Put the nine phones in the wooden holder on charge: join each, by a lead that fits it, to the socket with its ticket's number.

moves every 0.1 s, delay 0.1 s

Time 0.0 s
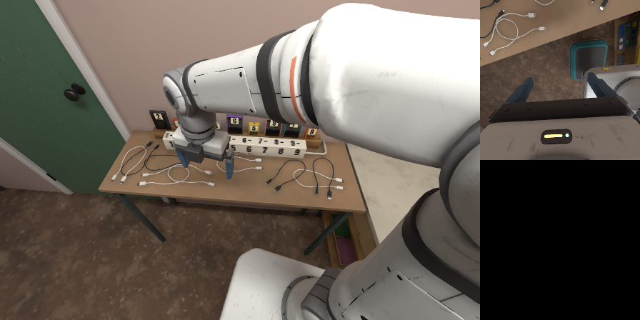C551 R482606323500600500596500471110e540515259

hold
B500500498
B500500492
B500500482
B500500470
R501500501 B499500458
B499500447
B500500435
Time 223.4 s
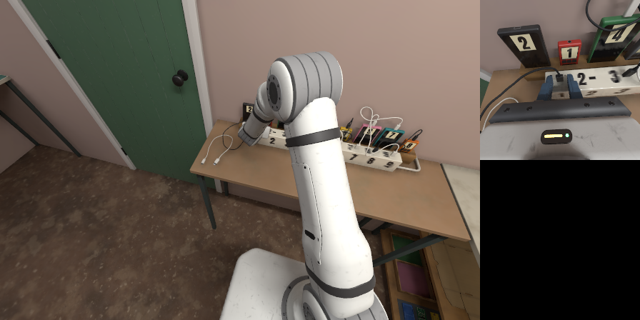C551 R525656418522559578596500473025e527546321

hold
hold
hold
R498492491
R495485481499500501500
R492480474497498507500
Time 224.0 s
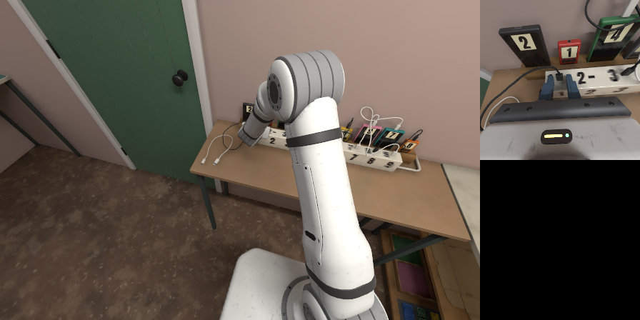C551 R524655415522559578596500473024e527545319

R491483473494497512500
R489488476491496516500
R484493479489496517505
R480498484488496517500
R478501487488496516500
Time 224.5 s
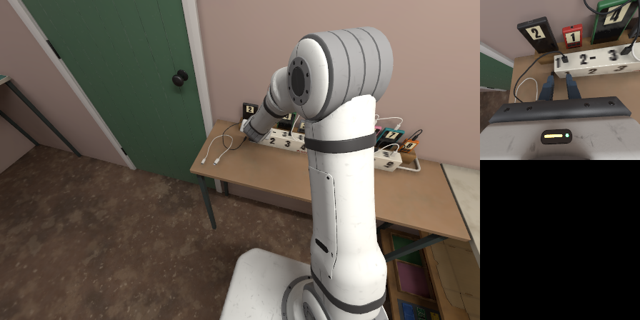C551 R518648403502572570595519477025e532533308

R478503491487496516497
R477505492486497515500
R478506494485497514500
R478505494485496513500
R478504495484496512500
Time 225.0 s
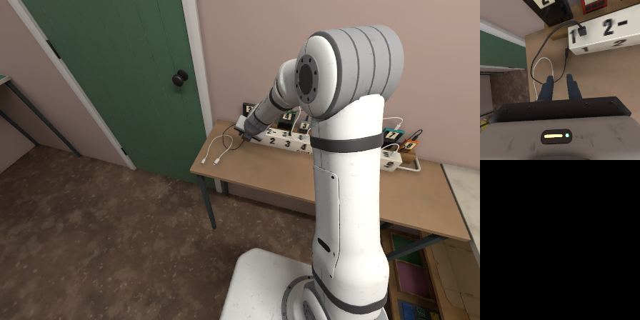C551 R506650398478584550589538475026e534533307

R477505496483497511500
R478506496482497509500
R479506496482496508500
R479505496481495507500
R478505496481495506500
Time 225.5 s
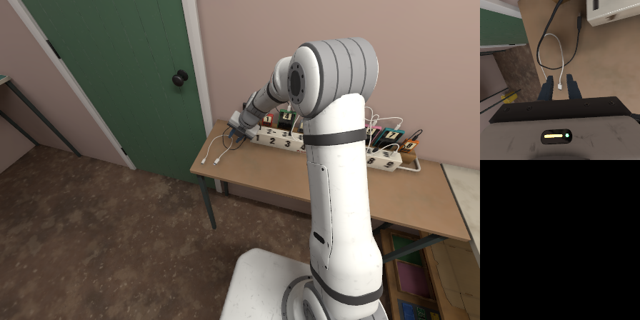C551 R495653396461590521584544467026e533539315

R477506496481495503500
R476507495481495502500
R475507495480494500500
R475506495481493498500
R474507494482493496500
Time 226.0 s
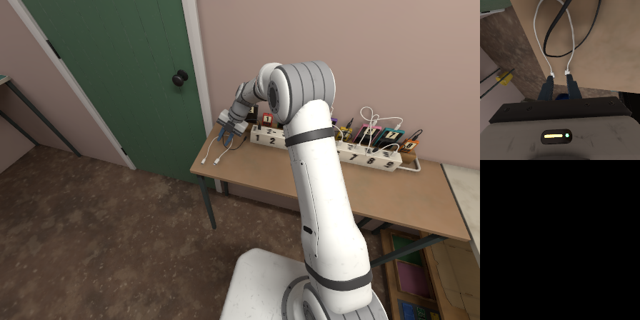C551 R483656394458589485586534461026e528552326

R473509493482493495500
R471512493483492493500
R470513494485492491500
R473515494488492490500
R480516495491494491500
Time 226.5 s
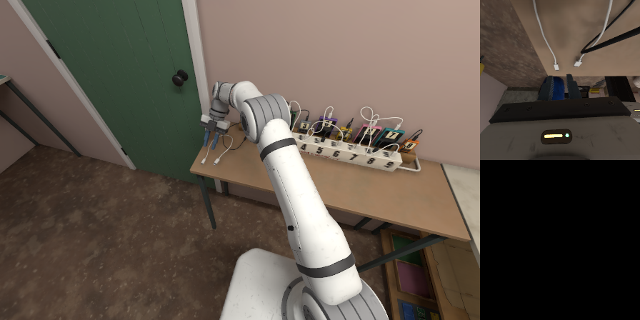C551 R468661391473585454594511467026e516575337

R488514497494496494500
R494510498496498496500
hold
hold
hold
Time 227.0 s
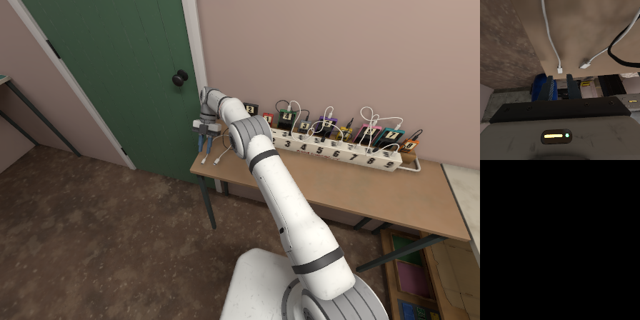C551 R464666390484583446596500471026e509593340

hold
R497511490
R494520482500501500500
R494520484
R498515493
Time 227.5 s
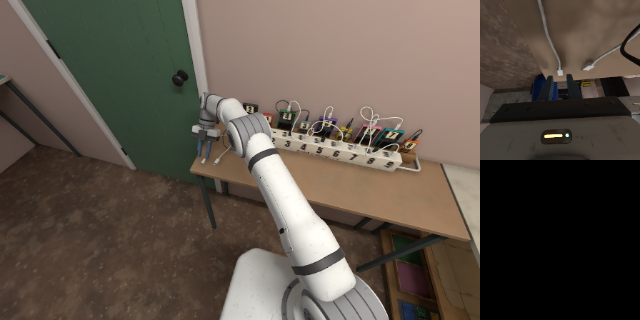C551 R462671385483582446596500470026e508590339

R501510499
R501506500
hold
hold
R500500500500500500474
hold
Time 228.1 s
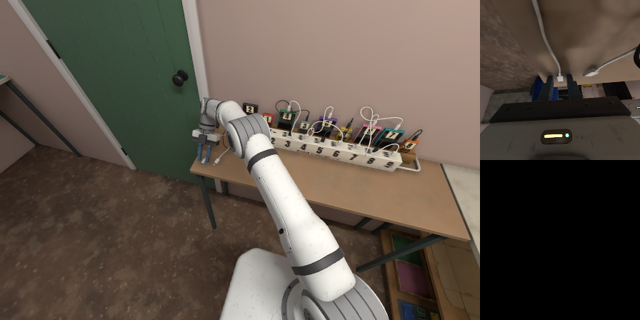C551 R462675384483583446595501470026e507591339

hold
hold
hold
hold
hold
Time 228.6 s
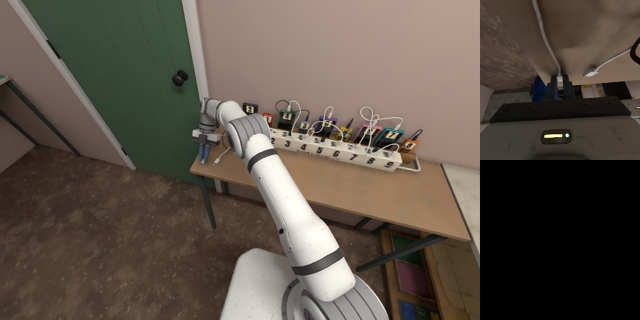C551 R462675384483583446595501470011e507591339

hold
R501490500503500497500
R504478501507500494500
R508468503511500491500
R512468506513501488500
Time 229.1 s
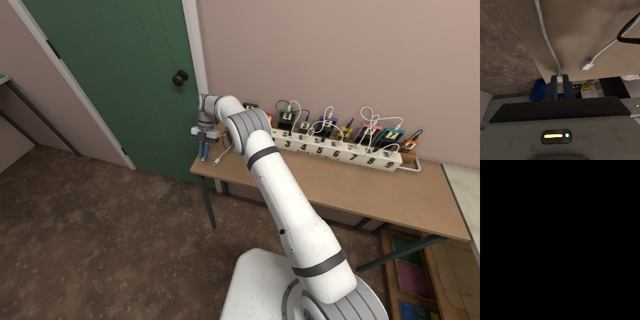C551 R463669385487587452595497470011e507585337

R515470508515502487500
R517472509515502487500
R519473508516501487500
R519475509516501488500
R519476508516501488500
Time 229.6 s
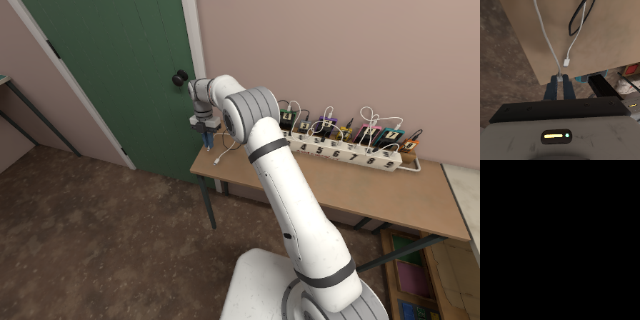C551 R471655389507597477592485465011e507566328

R520477509516501489500
R520478510517500489500
R520478511517499490500
R520477511518499491500
R521477511518499491500
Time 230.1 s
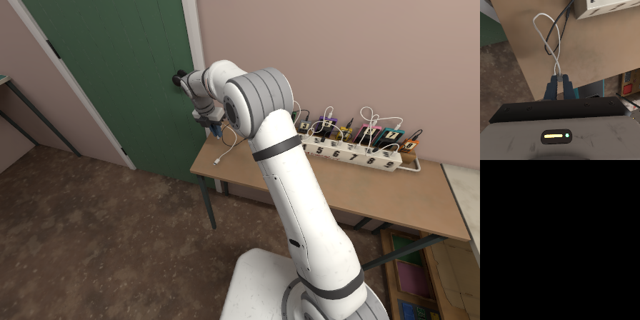C551 R482643394525597506589479459011e509552318

R522477511518498492500
R522477512518497493500
R523475514519496494500
R525474515519495495500
R527475518519495496500
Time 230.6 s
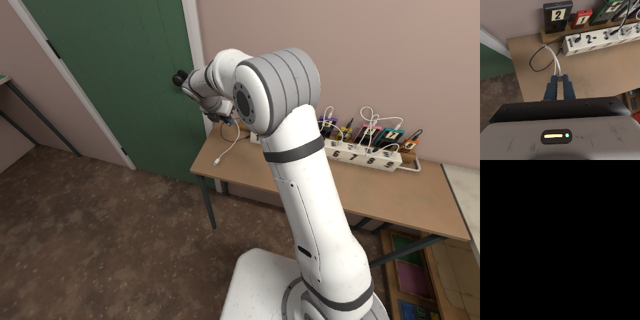C551 R493631400535585538589483457011e514540309

R528478522519495497500
R527483531519494499500
R526489539518493500500
R525500546515492501500
R522511549512492501500
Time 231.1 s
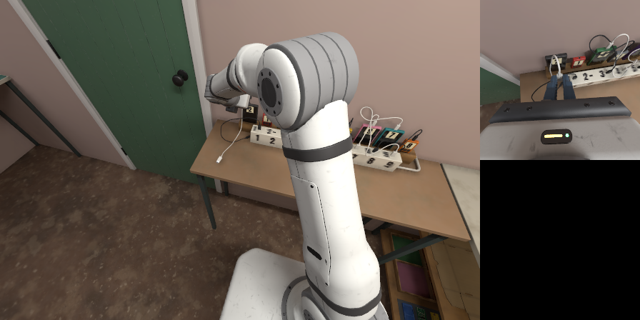C551 R507623416532567567593493463011e522534305

R517516546510493501500
R512517539507494501500
R508513526504496501500
R505510515502497501500
R502506507
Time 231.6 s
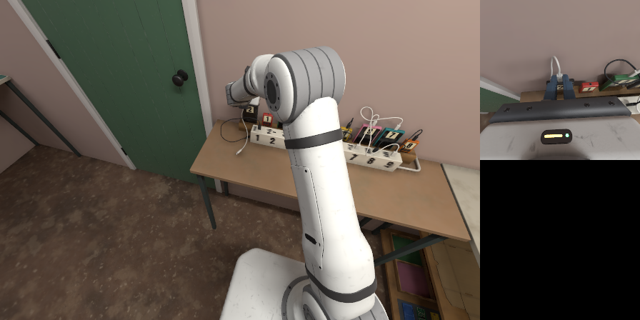C551 R514630435523559577596499472011e525543317

R500504503
hold
hold
hold
hold
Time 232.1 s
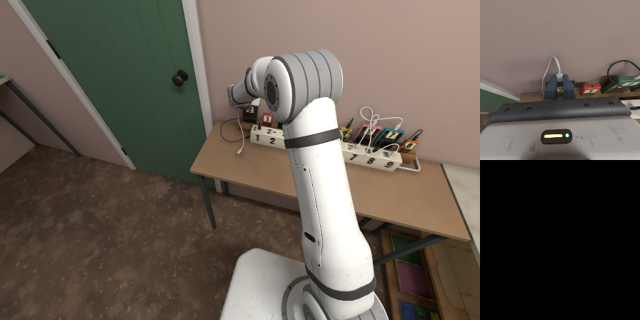C551 R515632436522559578596500473011e526544319

hold
hold
hold
hold
hold
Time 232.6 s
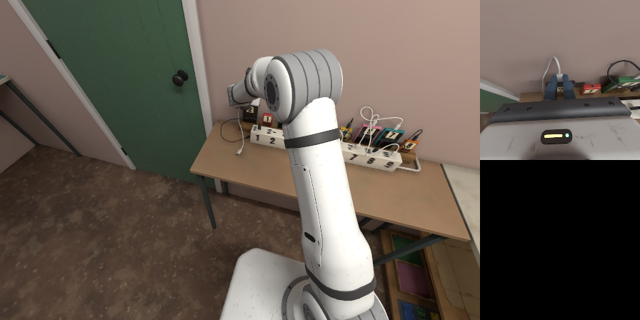C551 R515632436522559578596500473011e526544318

hold
R499503500
R498507500
R498508500
R500506500
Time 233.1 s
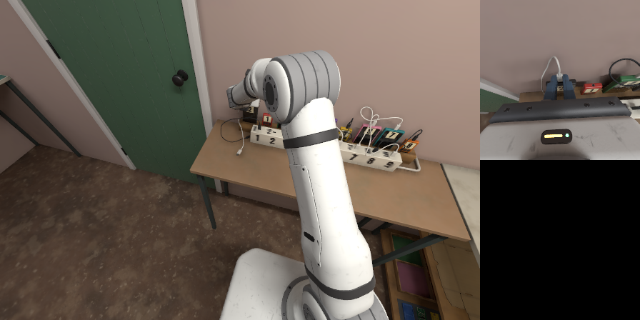C551 R514634436522559578596500473011e525545319

R501505500
R501506500
R500508500
R499509500
R499510500499500500500
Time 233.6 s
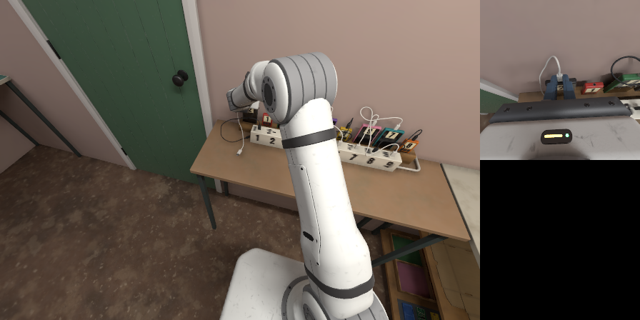C551 R514635437522558579596500473011e525546320

R499510500
hold
hold
R499503500
R499500500
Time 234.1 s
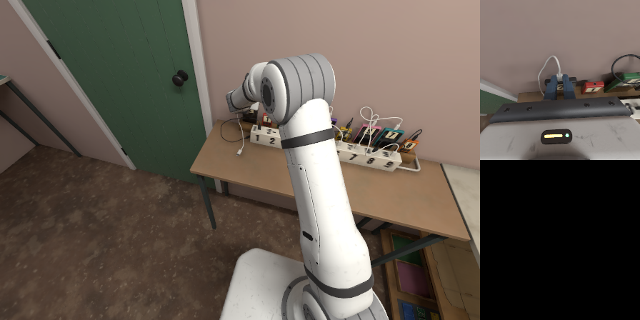C551 R514636437522557579596500473011e524547321

R499499500
R499499500
hold
hold
hold
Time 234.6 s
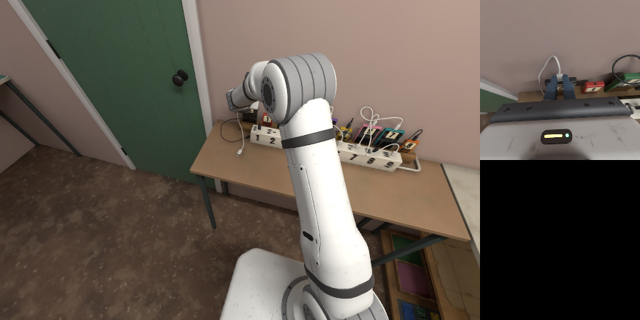C551 R514636436522559578596500473011e525546320

hold
hold
hold
hold
hold
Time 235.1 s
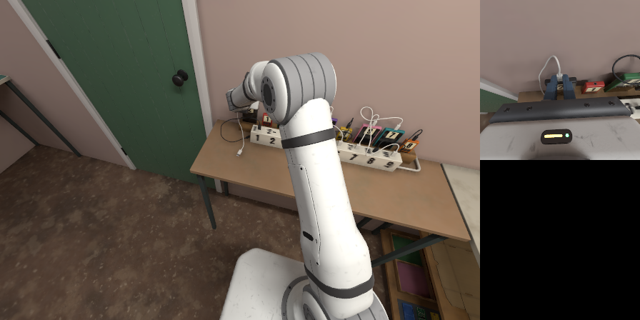C551 R514636436522559578596500473011e525546320

hold
R500499500500500500514
R500499500500500500510
hold
hold
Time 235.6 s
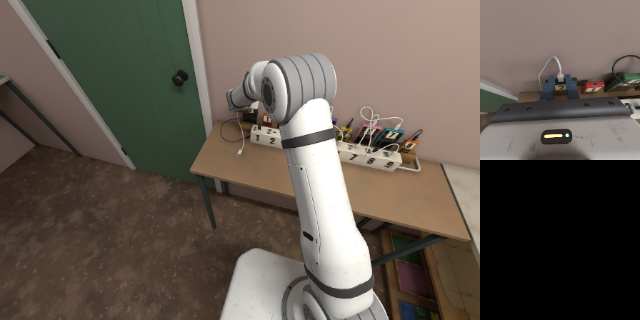C551 R514636437522559578596500473021e525546320

hold
hold
hold
R497493490
R495485480500501500500
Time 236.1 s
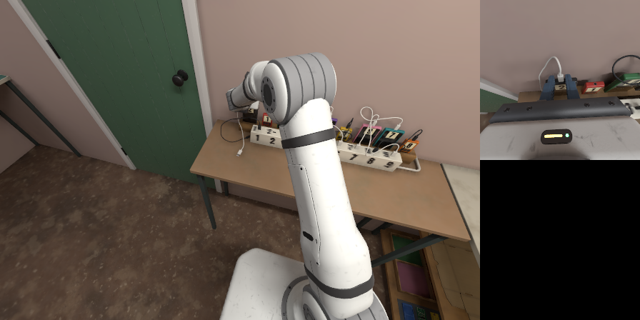C551 R514636436522559578596500473021e525546320

R492480467498503499500
R490481461494507498500
R488485460491510498500
R488489463489511498508
R488498467487511499500
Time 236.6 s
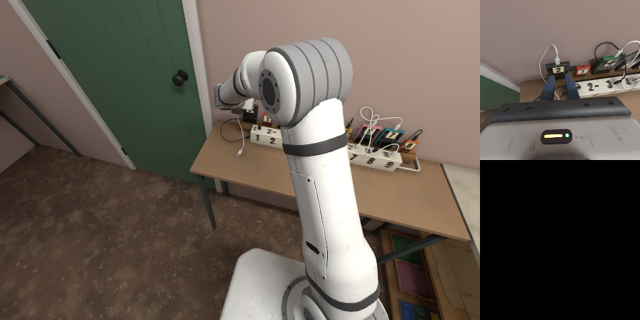C551 R509627419531564570593495463021e523537309

R487505471486510500500
R486511475484509502500
R486514479484508503500
R486516485484508504500
R486517488484507504500
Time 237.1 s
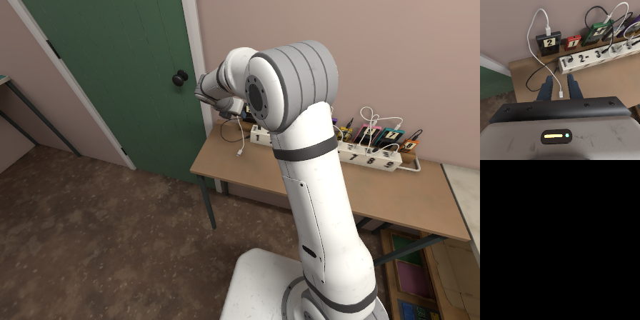C551 R502630405539580546586486451029e518537307

R488518490484506505500
R489517491484505507500
R491515493486504507500
R492513495488503506500
R494509496491503505500
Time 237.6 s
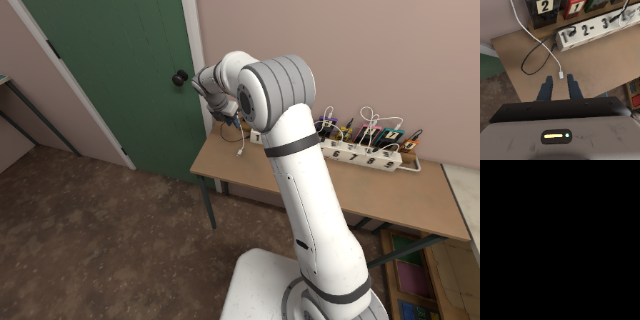C551 R496638401533592519583481448029e515545315

R497505498495502503500
R499502499498501502500
hold
R500499500500500500500
hold
R501501499499500500500
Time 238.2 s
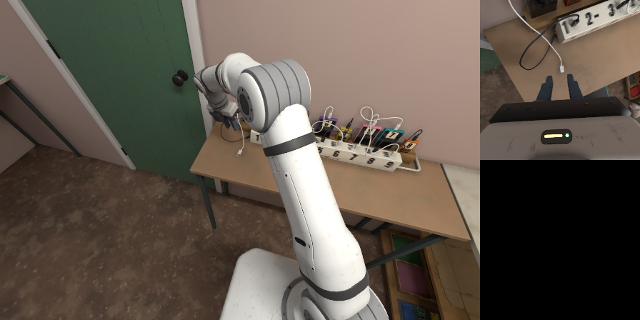C551 R495640400530595512583481447029e515548318

R503507495496500502500
R505513491492500503500
R506518488488500506500
R506521487486501508500
R508522488486501510500
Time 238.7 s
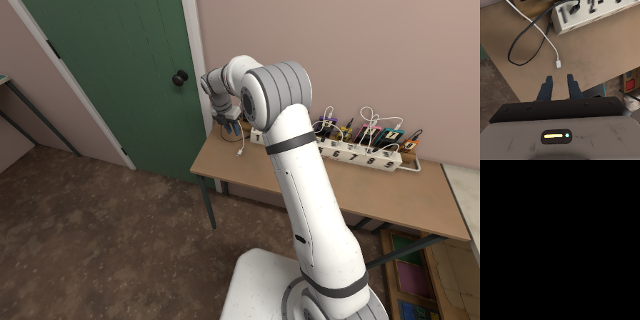C551 R497646396524597499584479450029e516549320

R507521489486501511500
R507521493487502512500
R507522499488502513500
R508522505489502514500
R508521509491502514500
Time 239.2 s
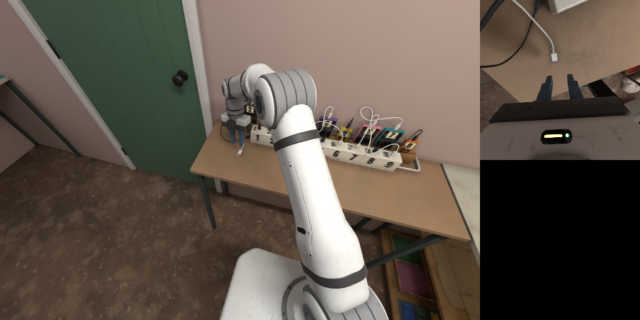C551 R501657393503597476586485452029e522557328

R508518513494503514500
R507515514496502513500
R505510512498502510500
R502506509499501506500
R501502505
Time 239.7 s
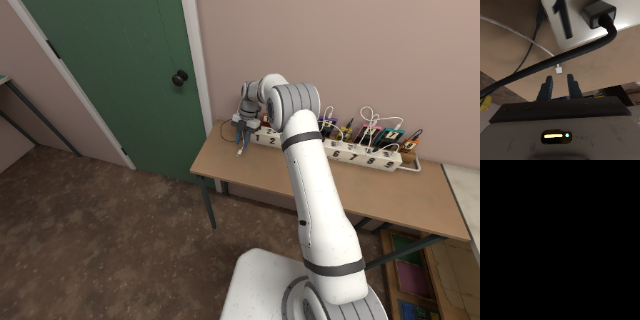C551 R504665399482593468586499449029e530568337

hold
hold
hold
R497513495499498501500
R495524492498496502500
R496524493498496501500
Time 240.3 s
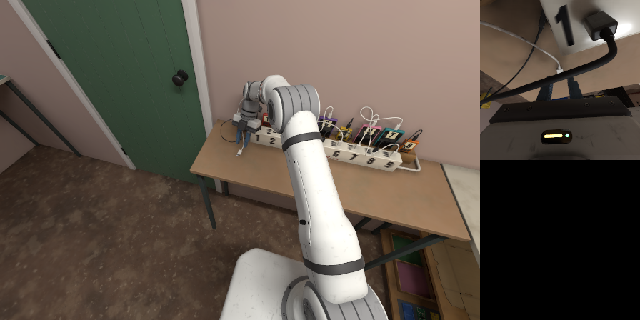C551 R504667400480592467587501450029e531570339

R498514497
R499506499
hold
hold
R501499499500500500485
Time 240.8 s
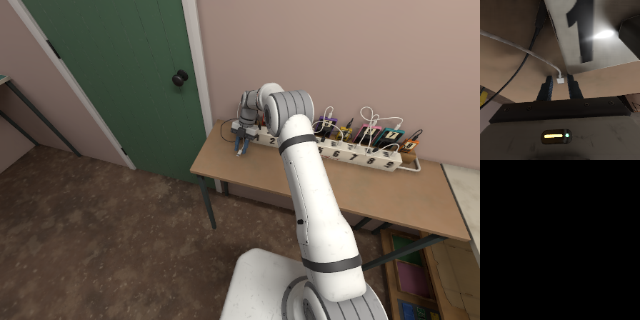C551 R503674398481592465588501453029e530575341

hold
R500500500
hold
hold
R499503500
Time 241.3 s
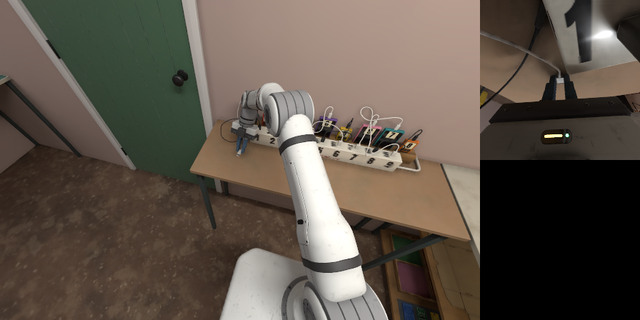C551 R503674398481592465588500453015e530574341

R499506500
hold
hold
R499501500
R499498500500500500493
R499498500500500500493
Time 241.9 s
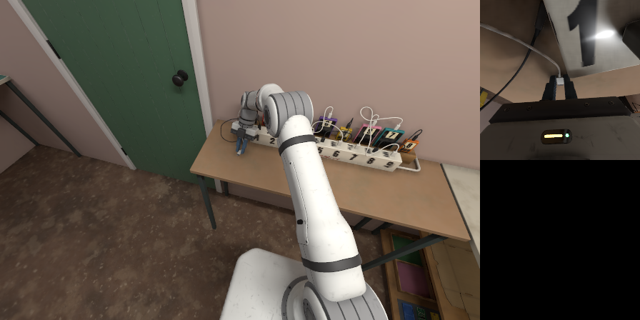C551 R502675398481592465588500453015e529575341

R500498500500500500493
hold
hold
hold
R500494499506499503500
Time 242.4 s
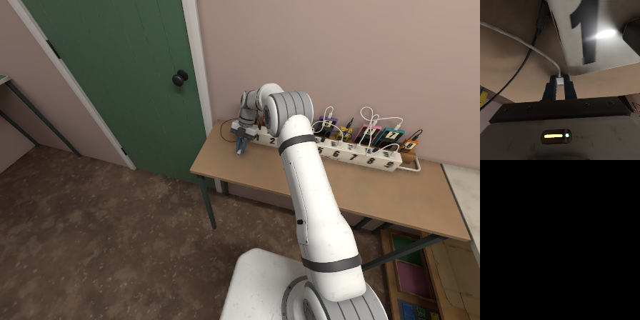C551 R502675398481592465588500453014e529575341

R499489500512498507500
R500485499518497509500
R501486499522496509500
R503486500525496507500
R505485500526496504500
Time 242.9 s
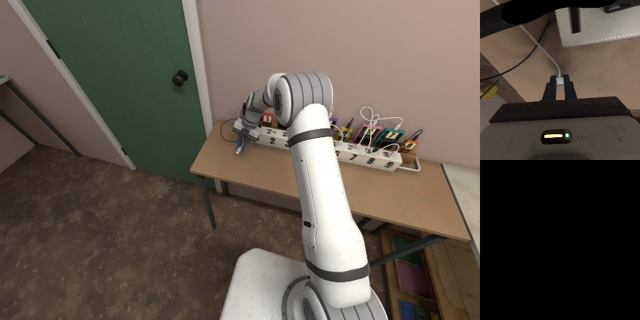C551 R502670398470595490589524461014e533560333

R506486500526496499500
R507488501526495496500
R507489501526495493500
R509490500525496490500
R509489500524496487500
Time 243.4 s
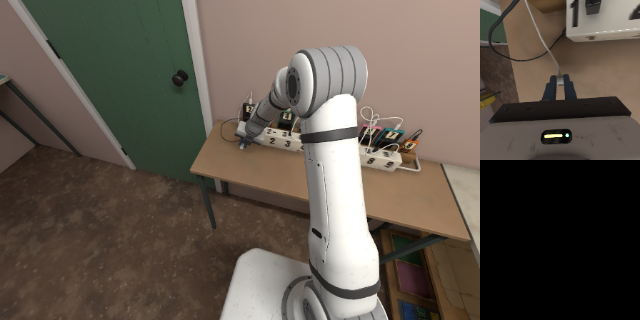C551 R506664398474591531593533483014e534543320

R509489501522496485500
R509489501521496483500
R510489500520497482500
R512489499518498480500
R512489500516498478500
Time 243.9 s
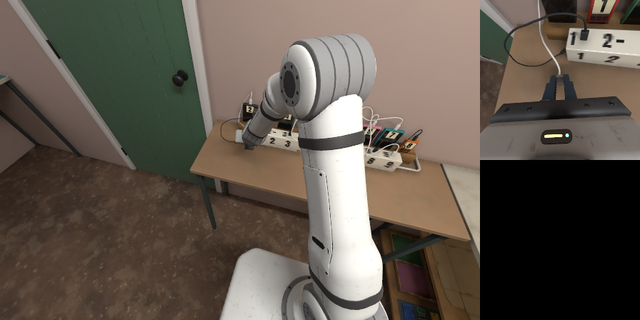C551 R511658398495578563600508499014e530536311

R514489500515499477500
R516488500515500477500
R518485501515502478500
R522483503516504479500
R530480509517507486500
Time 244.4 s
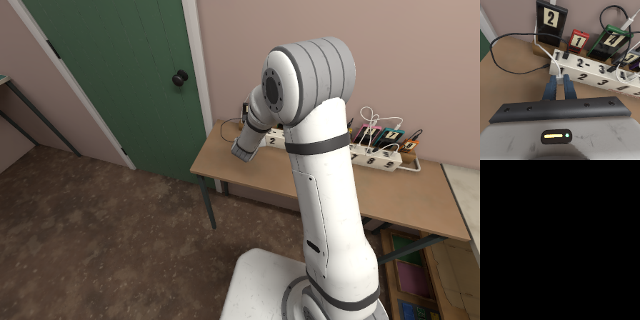C551 R519651399522555581595469496014e524537310

R537479517517509496500
R534489527515508509500
R526502531511505519500
R523510526507504522500
R523509517504503520500
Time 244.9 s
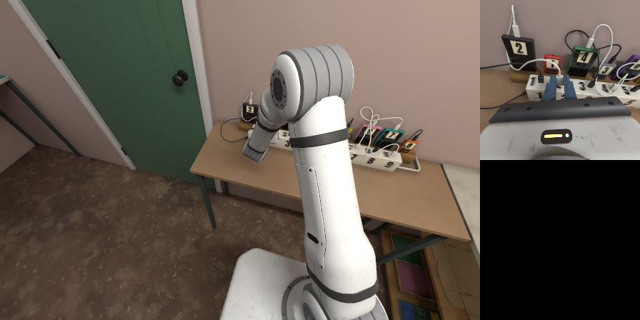C551 R535647410529537588595481476014e528542316

R518508507501502515500
R512507502500502509500
R506506500499501504500
R502504500
R500502500
